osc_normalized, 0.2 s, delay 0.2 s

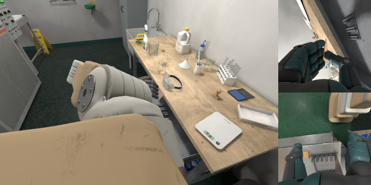R 289 -337 1108, 0 0 -100, 0 100 0, 156, tips 0 -96 181, 43 93 184, 14 93 184, -14 93 184, -43 93 184. L 240 723 962, 95 -7 -31, -24 46 -85, 0, tips 0 11 178, 43 -9 183, 14 -10 183, -14 -10 183, -43 -9 183. Camera 26 85 1561, 12 73 -67, 99 -16 0

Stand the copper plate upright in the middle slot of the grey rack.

[0.000, 0.000, 0.000, 0.000, 0.000, 0.000, -1.00, 0.000, 0.000, 0.000, 0.000, 0.000, 0.000, 0.000, 0.000, 0.000, 0.000, 0.000, 0.000, 0.000, 0.000, 0.000, -0.029, -0.016, -0.070, 0.172, 0.071, -0.144, 1.00, 0.000, 0.004, 0.007, 0.000, 0.000, 0.000, 0.000, 0.006, -0.006, 0.000, 0.006, -0.006, 0.000, 0.000, 0.000]
